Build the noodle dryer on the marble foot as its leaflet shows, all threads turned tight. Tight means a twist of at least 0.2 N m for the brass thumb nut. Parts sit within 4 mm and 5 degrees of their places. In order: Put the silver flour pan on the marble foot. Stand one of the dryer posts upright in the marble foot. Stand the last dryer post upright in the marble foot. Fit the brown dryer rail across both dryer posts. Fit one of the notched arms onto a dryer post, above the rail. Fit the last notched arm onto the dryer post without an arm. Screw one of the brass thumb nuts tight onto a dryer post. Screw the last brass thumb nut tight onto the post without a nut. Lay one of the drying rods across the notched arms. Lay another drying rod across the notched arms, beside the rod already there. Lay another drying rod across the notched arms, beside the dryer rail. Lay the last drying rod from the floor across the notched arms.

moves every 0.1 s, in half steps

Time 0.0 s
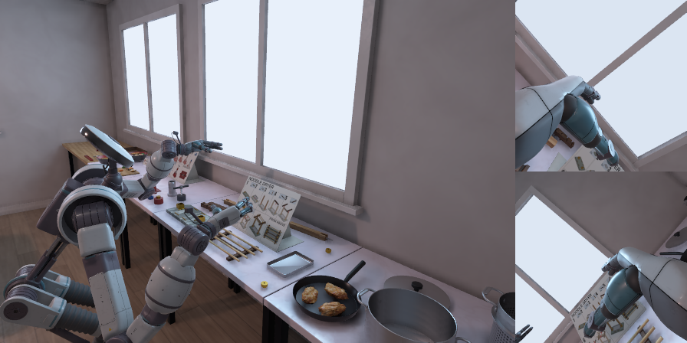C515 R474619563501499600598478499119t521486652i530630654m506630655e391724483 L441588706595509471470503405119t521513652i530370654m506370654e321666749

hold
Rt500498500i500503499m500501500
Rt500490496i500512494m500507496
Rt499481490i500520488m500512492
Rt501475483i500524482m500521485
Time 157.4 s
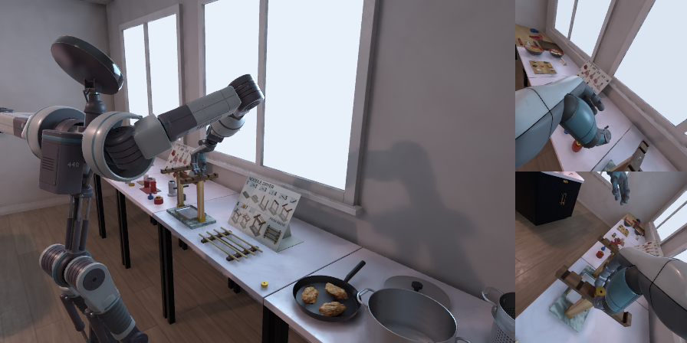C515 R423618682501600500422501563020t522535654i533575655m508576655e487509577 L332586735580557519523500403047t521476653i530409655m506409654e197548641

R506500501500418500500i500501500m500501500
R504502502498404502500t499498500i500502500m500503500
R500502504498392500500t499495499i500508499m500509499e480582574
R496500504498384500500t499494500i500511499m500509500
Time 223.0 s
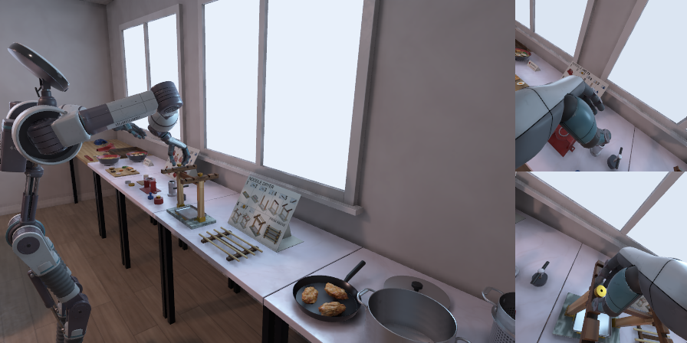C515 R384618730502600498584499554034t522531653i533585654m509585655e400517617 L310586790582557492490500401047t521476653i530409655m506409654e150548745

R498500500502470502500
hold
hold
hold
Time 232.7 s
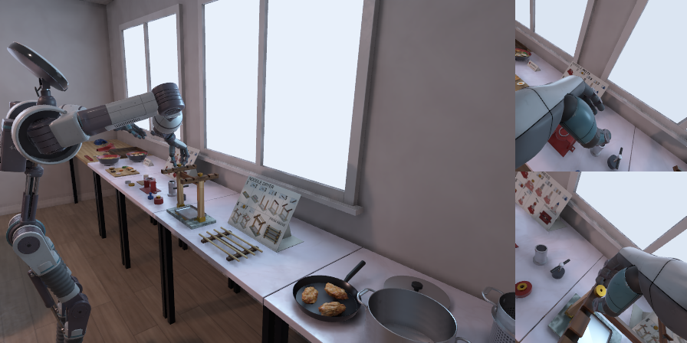C515 R384618730501600500560499580033t521531653i534584655m509584655e404518607 L310586790582557492490500400047t521476653i530409655m506409654e150548745

Rt500505500i500495500m500495500
Rt500505500i500494500m500495500
Rt500504500i500494500m500495500
Rt500504500i500494500m500495500
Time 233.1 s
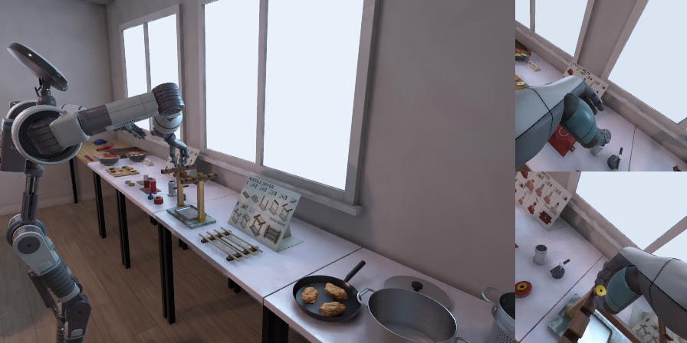C515 R384618730501600500560499580021t521536653i534578655m509578655e404518607 L310586790582557492490500400047t521476653i530409655m506409654e150548745

Rt500499500i500499500m500495500
Rt500504499i499498499m500498499
Rt501511497i499495498m500496498
Rt502517495i499493498m499495497
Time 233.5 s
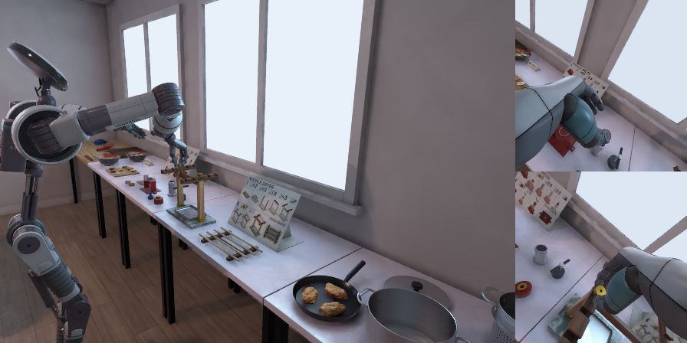C515 R384618730501600500560499580019t521537653i534576655m509576655e404518607 L310586790582557492490500400047t521476653i530409655m506409654e150548745

R500500500500502500500t501513497m500496498
R500500500500522500500t501513497m500495498e490490521
R498500500500548500500i499493498
R496500502500582500500t501513497i498492498m499494498
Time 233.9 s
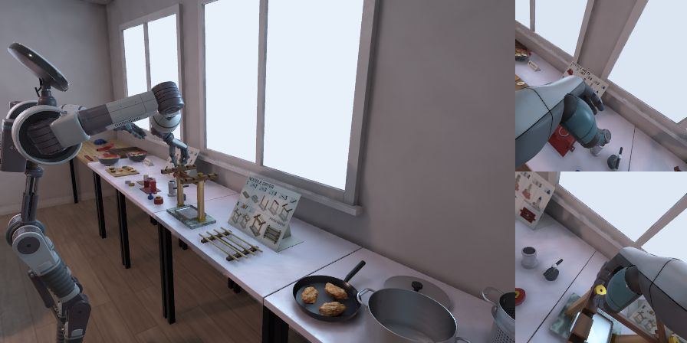C515 R384618729501600500576499565018t521538653i534576655m509577654e403517611 L310586790582557492490500400047t521476653i530409655m506409654e150548745

R496500504500608500500t502515496m499493497e456496599
R496502504498620500500t502517495i498491497m499492497
R496500504498624498500t503517495
R496500502498624498500
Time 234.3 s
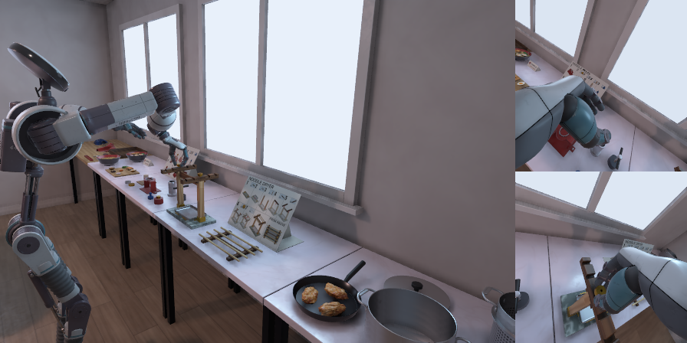C515 R384618730500600501599500487017t520538653i534576655m508576654e394519630 L310586791582557492490500400047t521476653i530409655m506409654e150548745

R498500502498624498500e448538596
R498500502498624500500
R498500504498624500500
R500500502498624500500
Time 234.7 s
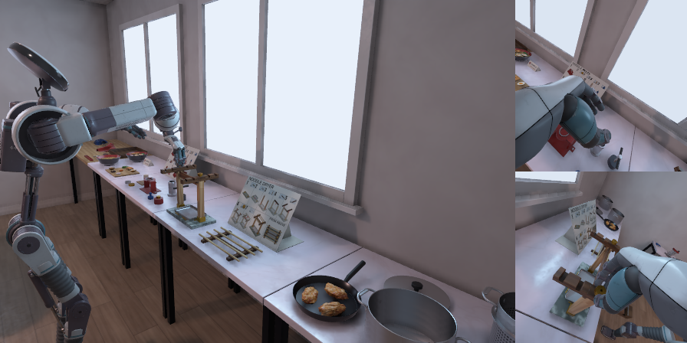C515 R384618731501600501563500423017t521538653i534576655m508576654e386528646 L310586790582557492490500400047t521476653i530409655m506409654e150548745

R500500502498622500500
R502500502498622502500e489552525
R502500500500624502500
R502500500500624502500
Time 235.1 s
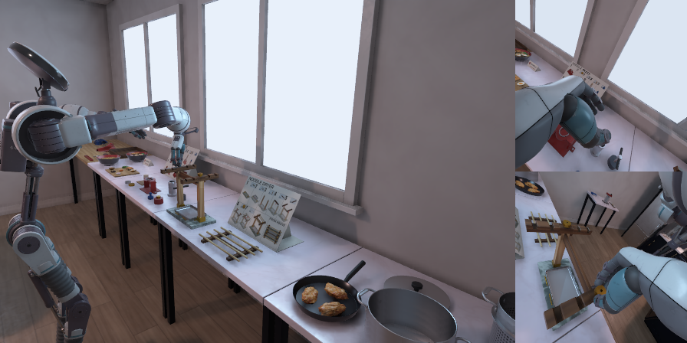C515 R384618731502600500472501404017t521538653i534576654m508576654e384539652 L310586791582557492490500400047t521476653i530409655m506409654e150548745

R504500498500624502500
R504500500500624502500
R506498497502624502500e562506421
R504498498502624502500
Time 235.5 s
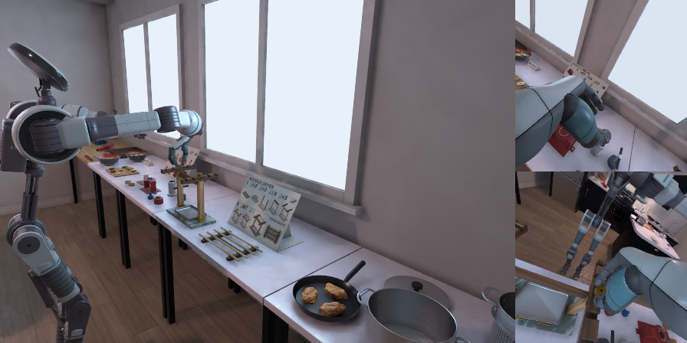C515 R384619731503600499409502459017t521538653i534576654m508576654e392543642 L310586791582557492490500401047t521476653i530409655m506409654e150548745

R504498496502624502500
R502498496504624504500
R502498496504620504500e556460376
R500498498504598504500
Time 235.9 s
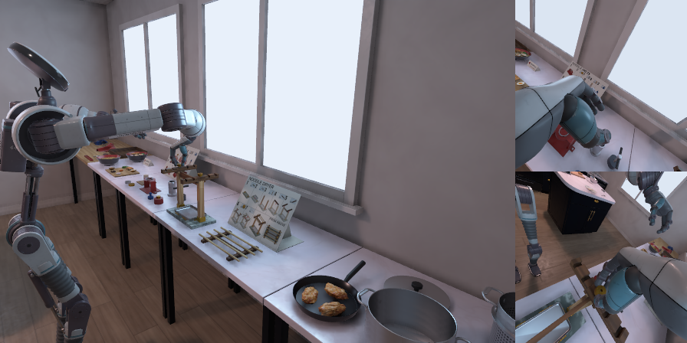C515 R385619730502600498409503541017t521538653i534576654m508576654e405538619 L310586790582557492490500401047t521476653i530409655m506409654e150548745

R500496500504572502500
R498498500504540502500
hold
hold
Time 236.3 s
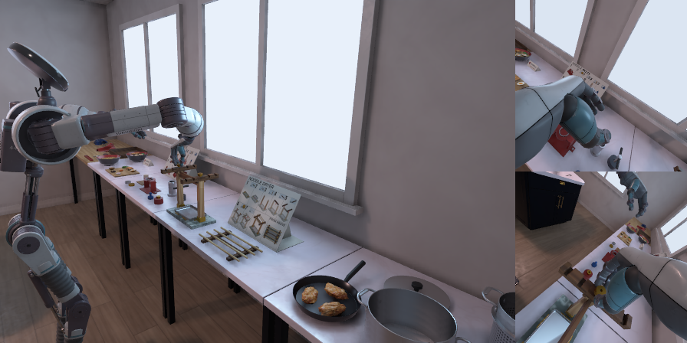C515 R384619730501600499421501561017t521538653i534576654m508576654e407533610 L310586791582557492490500400047t521476653i530409655m506409654e150548745

hold
hold
R500498500
R500496502
hold
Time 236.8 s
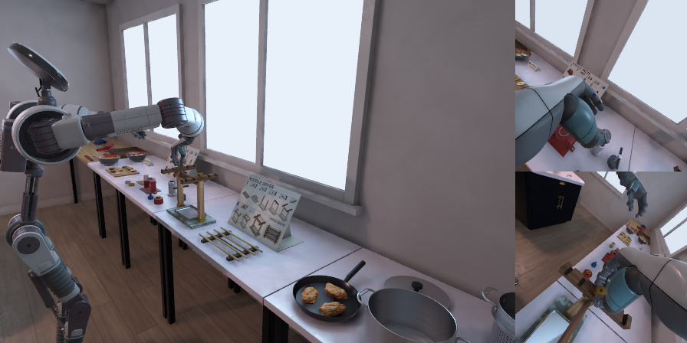C515 R384619730501600500421501561017t521538653i534576654m508576654e407533610 L310586790582557492490500400047t521476653i530409655m506409654e150548745

hold
hold
Rt503513497i499493498m500494498
R498496500500494500500t501504499i500498499m500498499
R498496500500478500500t500499500i500501500m500501500
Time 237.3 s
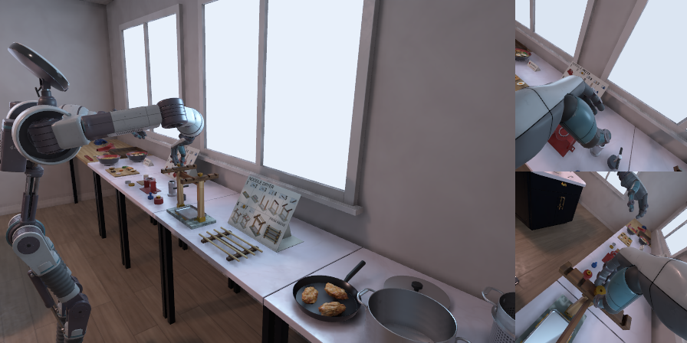C515 R384618730501600500419501559018t521538653i534576655m508576655e407533610 L310586790582557492490500400047t521476653i530409655m506409654e150548745

R500498500500456500500
R500500502500424500500t499499500i499501500m500501500
R498502504498396498500m500501500
R497504506498382498500t500497500i500503500m500503500
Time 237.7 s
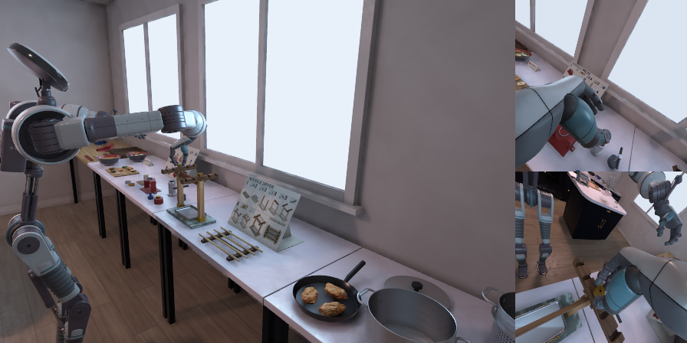C515 R385618730501600501400501505022t521536653i534578655m508578655e404541622 L310586790581557492490500400047t521476653i530409655m506409654e150548745

R497502506496378498500t500493500i500508500m500507500e431520628
R496502502496376498500i500509500
R494500501496376496500t500497500i500505500
R496500500498376496500i500501500
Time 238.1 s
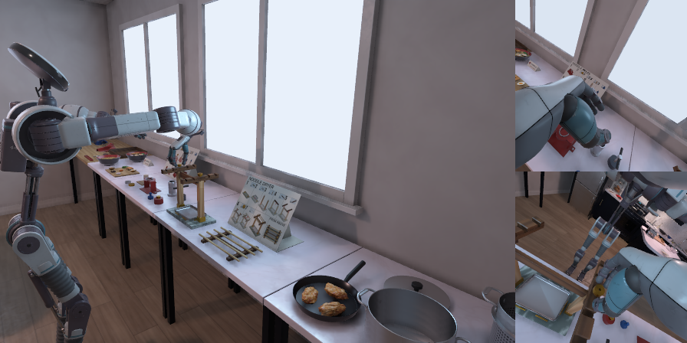C515 R384618731500600501431501428035t521530653i534586655m508584655e391544644 L310586791582557492490500400047t521476653i530409655m506409654e150548745

R496500500498378496500t501501500m501501500e446474560
R498500500498378496500i500499500e456450541
R496498500498376496500e466428522
R496500498498376496500
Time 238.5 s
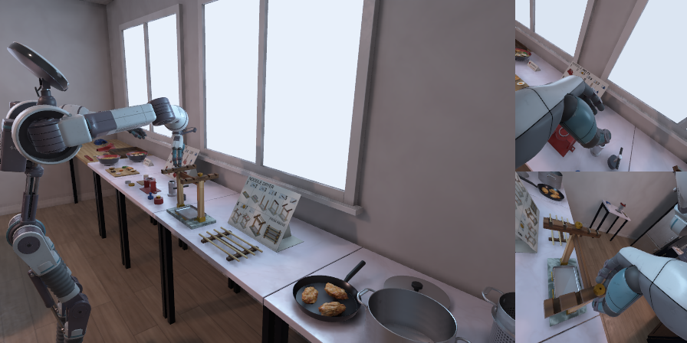C515 R384618731500600500510500401034t521531653i534585655m509585655e383535652 L310587791582557492490500401047t521476653i530409655m506409654e150548745

R498500496498378496500e498432482
R502500496500378496500
R501500494500376498500
R501500494500376498500e541458431
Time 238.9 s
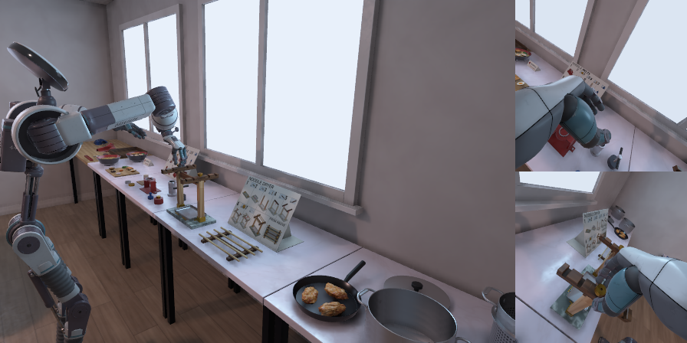C515 R384618731500600499582499443034t521531653i534585655m509585655e385523646 L310586791582557492490500401047t521476653i530409655m506409654e150548745

R502498496500378498500
R502500496502378500500
R502500496502376500500
R502500496502376502500e557482386
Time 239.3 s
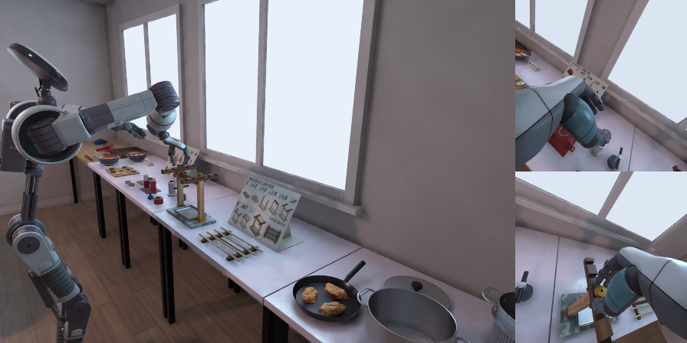C515 R384618731502600498597499525034t521531653i534585655m509585655e394517629 L310586791582557492490500401047t521476653i530409655m506409654e150548745

R502498496502380502500
R502498496502402502500
R502500496502428500500
R500500500502460502500
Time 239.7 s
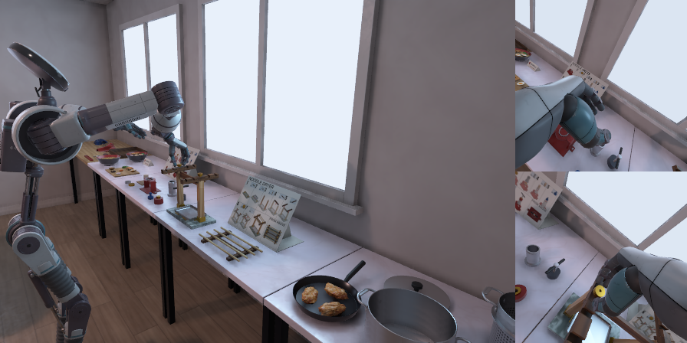C515 R384618730502600499564500577034t521531653i534585655m509585655e403517611 L310586790582557492490500401047t521476653i530409655m506409654e150548745

R498500500502484502500
R498500502
hold
hold
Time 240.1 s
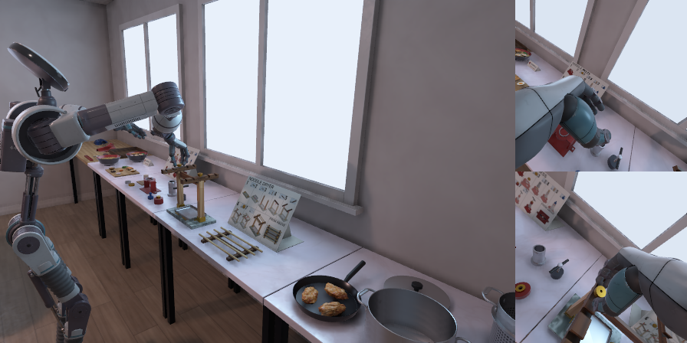C515 R384618730502600499562499579034t521531653i534585655m509585655e404517609 L310586791582557492490500400047t521476653i530409655m506409654e150548745

hold
hold
R500502498
hold
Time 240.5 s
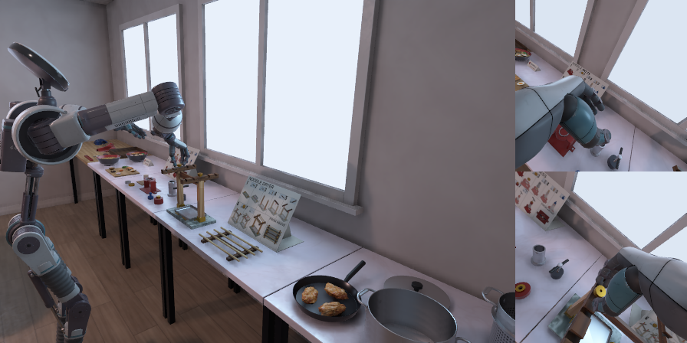C515 R384618730501600500562499579034t521531653i534585655m509585655e404518608 L310586790582557492490500400047t521476653i530409655m506409654e150548745

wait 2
Rt500504500i500496500m500496500
Rt500505500i500494500m500494500
Rt500505500i500494500
Rt500504500i500494500m500494500
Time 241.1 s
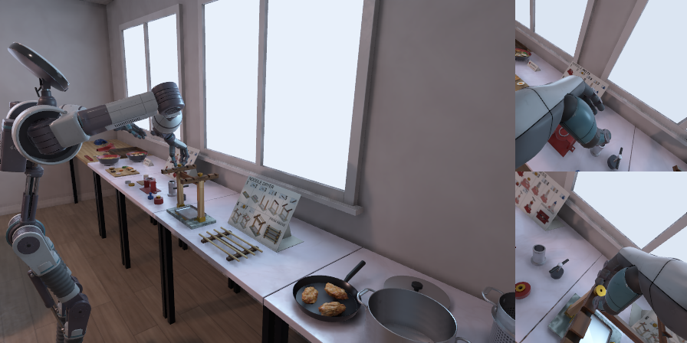C515 R384618730501600500562499579025t522535653i534580655m509580655e404518608 L310586790582557492490500400047t521476653i530409655m506409654e150548745

Rt500504500i500494500m500494500
Rt500504500i500494500m500494500
Rt500503499i499498499m500498499
Rt501511497i499496498m499497498
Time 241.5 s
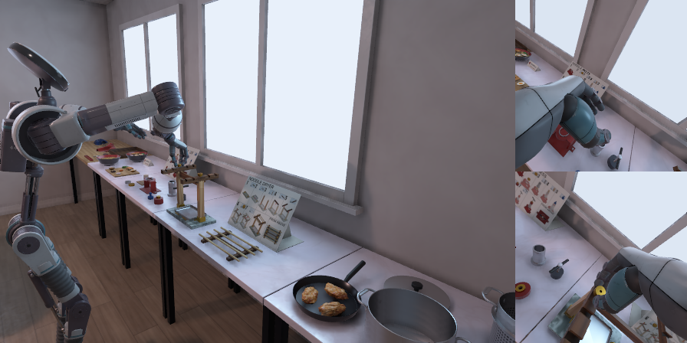C515 R384618730501600500562499579020t522536654i534576655m509576655e404518608 L310586790582557492490500400047t521476653i530409655m506409654e150548745

Rt501517494i499494497m499494496
Rt501518494i499492497m499493496
R500500500500512500500t501517495i499491497m500491496e493492511
R500498500500534500500t500511497i499493498m500494498
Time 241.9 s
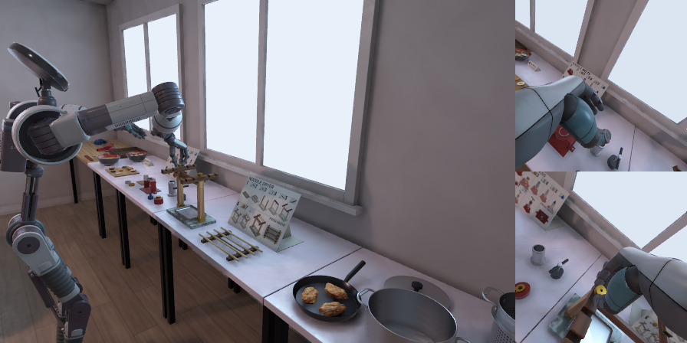C515 R384619730501600500564499577017t522539652i534576654m509576654e403517609 L310586790582557492490500400047t521476653i530409655m506409654e150548745

R498498502500566500500
R496500502500596500500t501512497m499493498e461496588
R494500505500614500500t503514496i498493498m499492497
R496500504500622500500t503516496i498492498m499491497
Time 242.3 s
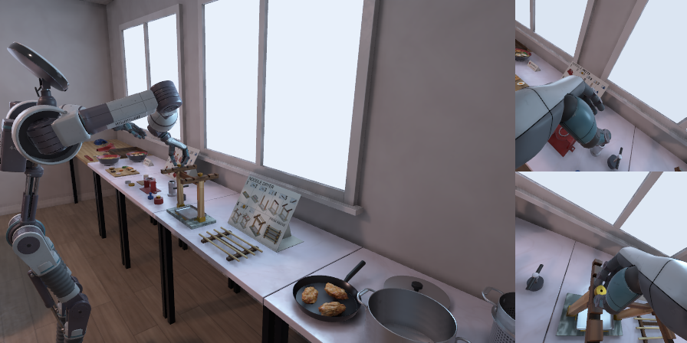C515 R384618730500600501596500528017t520538653i534575654m509576654e397517624 L310586790582557492490500400047t521476653i530409655m506409654e150548745

R498500502498624498500t503517496e445524608
R498500500498622498500
R498500502496622500500t503517495
R498500502498622500500
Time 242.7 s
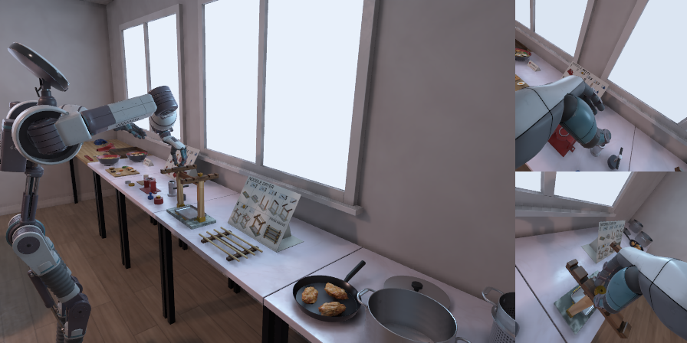C515 R384618731501600501584500445017t521539653i534576655m508576655e388524642 L310586790582557492490500400047t521476653i530409655m506409654e150548745

R498500502498624500500e466556562
R500500502498624500500
R500500502498622502500
R502500500498622502500
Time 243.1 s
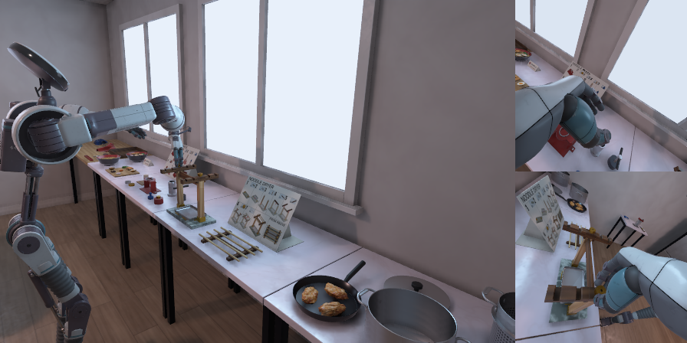C515 R384618731502600500513500401017t521539653i534576655m508576655e383535652 L310586791582557492490500400047t521476653i530409655m506409654e150548745

R504500498500622502500
R504500498500622502500e528532475
R504500498500622502500
R504500498502624502500
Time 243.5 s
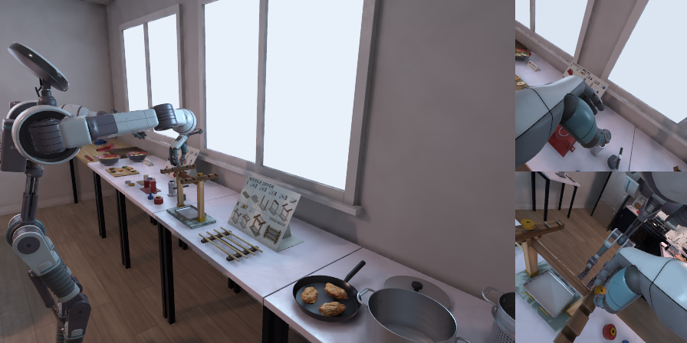C515 R384619731502600499434501425017t521539653i534576655m508576655e388542648 L310586791582557492490500400047t521476653i530409655m506409654e150548745

R504500498502624502500
R504498498502624502500e569490392
R504498498502622504500
R504498496504622502500
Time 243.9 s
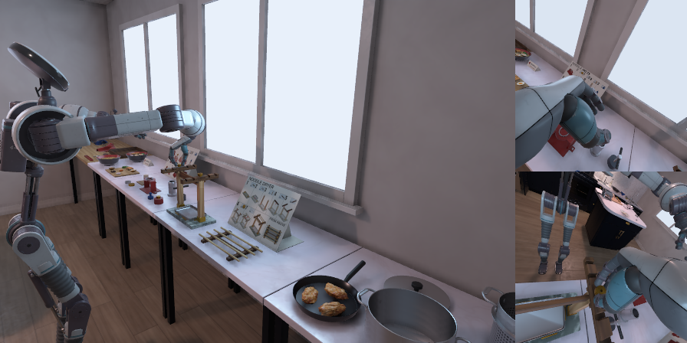C515 R384619731503600498400503501017t521539653i534576655m508576655e400540629 L310586790582557492490500401047t521476653i530409655m506409654e150548745

R500498496504610504500
R500498496506588503500e529454411
R500498498504556504500
R500498500504526502500
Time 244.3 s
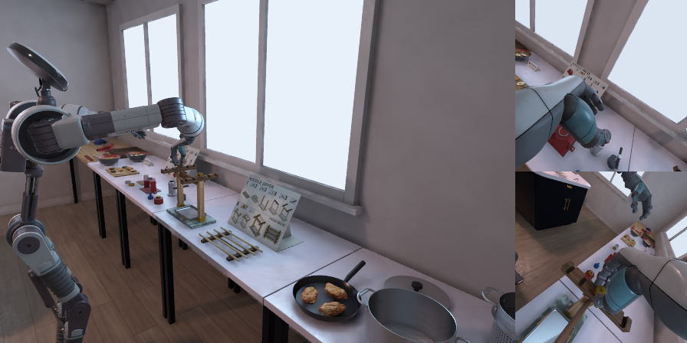C515 R384619730501600499419502559017t521539653i534576655m508576655e406532611 L310586790582557492490500401047t521476653i530409655m506409654e150548745

hold
hold
R502498500500500500500
hold
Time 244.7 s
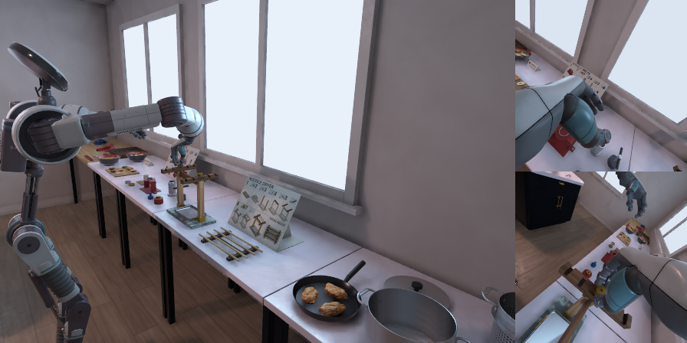C515 R384619730501600500421501562017t521539653i534576655m508576655e407532610 L310586791582557492490500401047t521476653i530409655m506409654e150548745

Rt501508498i499495499m500495498
R498498500500498500500t499500500i500499500m500499500
R500498500500486500500t500499500i500501500m500501500
R500500500500468500500
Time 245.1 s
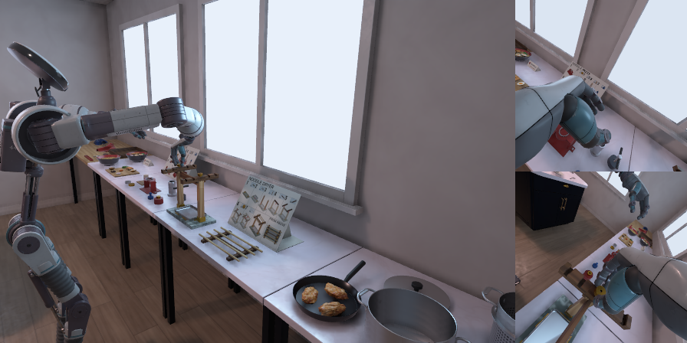C515 R384619730501600500418501557020t521537653i534577655m508577655e407532611 L310586790582557492490500400047t521476653i530409655m506409654e150548745

R500500502500440498500t500500499i500501500m500501500
R500500504498410498500i500501500m500502500
R498502504498388498500t500496500i500505500m500506500
R497504506498378500500t500492500i499509499m500508499
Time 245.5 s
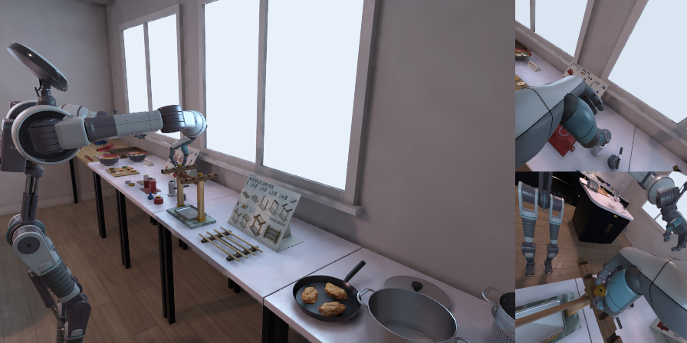C515 R385619730501600501400501495026t521535653i534580655m508581655e402541625 L310586790581557492490500400047t521476653i530409655m506409654e150548745

R496502504498376498500t500494500
R496500502496378496500t500497500i500504500m501503500e427502612
R496498500496378496500
R496498500496378496500i500499500
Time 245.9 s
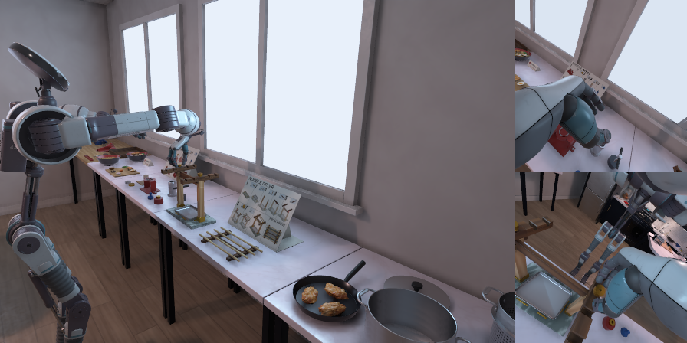C515 R384619731500600501438500421036t521530653i534586655m509586655e389543646 L310586791582557492490500400047t521476653i530409655m506409654e150548745

R496498500498378496500e455470547
R496498500498378496500
R498498500498376496500
R498502498500376496500e499444490
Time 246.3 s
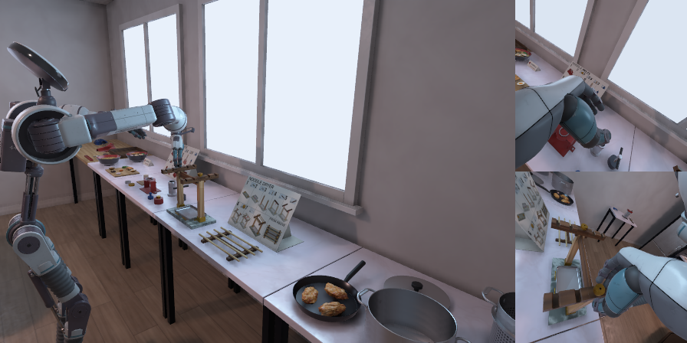C515 R384619731500600500520500402035t521530653i533585654m509586655e383537652 L310586791582557492490500401047t521476653i530409655m506409654e150548745

R500500498500378496500
R502498496500378498500
R502498496500378498500
R502498496502378498500e535442428
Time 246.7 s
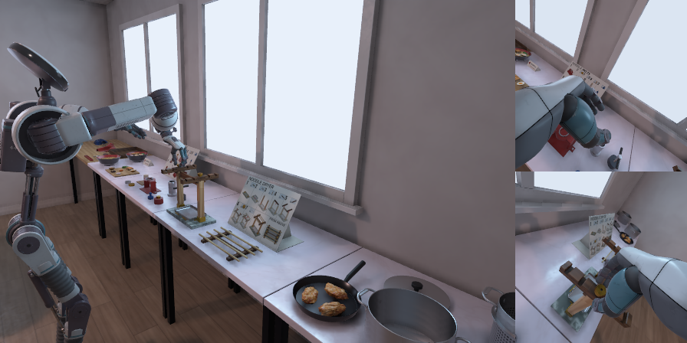C515 R384619731501600499587499450035t521530653i533585654m509586655e387525644 L310586791582557492490500401047t521476653i530409655m506409654e150548745

R500500496502378498500
R500498496500376500500
R502500496500376500500
R504500496502378502500e556488384
